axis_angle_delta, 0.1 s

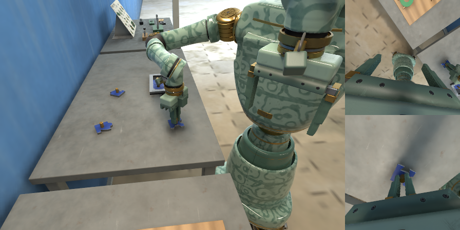R 428 -227 37, 0 1 -100, -99 -16 0, 13. L 502 131 277, 0 0 -100, 0 -100 0, 110. Base. Camera 864 218 516, -55 -59 -59, -71 71 -4

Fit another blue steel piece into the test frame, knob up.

right position: -0.3 -1.1 2.6; rotation: 0.00 0.00 1.00 5.3; gripper: 0.0
left position: -0.1 0.0 0.0; rotation: -0.17 -0.98 0.05 0.1
base: 0.0 0.0 0.0
